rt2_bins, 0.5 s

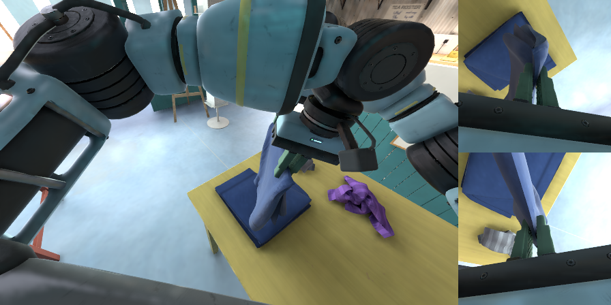R 588 -78 1127, 0 21 -98, 9 98 20, 8. L 388 -68 1125, 1 21 -98, 8 97 21, 7. Base. Head 9 43. Camera 171 12 1369, 72 11 -68, 15 -99 0

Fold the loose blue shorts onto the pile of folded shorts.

0 128 128 128 128 128 128 239 128 128 128 128 128 128 244 128 128 128 128 128
